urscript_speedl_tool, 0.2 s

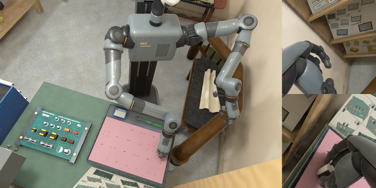R 227 1121 258, 0 100 0, -30 0 -95, 28, tips 17 24 124, 25 68 125, 6 69 125, -13 40 66. L 563 981 414, 0 100 -1, -36 1 93, 11, tips 17 -28 107, 26 -65 109, 6 -44 75, -13 -40 66. Base. Camera 1164, 7 87 49, 100 -8 0

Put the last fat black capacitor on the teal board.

speedl(in_tool([0.001, -0.001, 0.015, 0.00, 0.00, 0.00]), a=5) # right
rq_move(205) # right
set_thumb([0.000, 0.014, 0.000]) # right
set_index([-0.002, -0.018, 0.000]) # right
set_middle([0.000, -0.018, 0.000]) # right
set_ring([0.000, 0.000, 0.000]) # right
speedl(in_tool([0.000, 0.000, 0.000, 0.00, 0.00, 0.00]), a=5) # left
rq_move(226) # left
set_thumb([0.000, 0.000, 0.000]) # left
set_index([0.000, 0.000, 0.000]) # left
set_middle([0.000, 0.000, 0.000]) # left
set_ring([0.000, 0.000, 0.000]) # left
set_base([0.000, 0.000, 0.00])
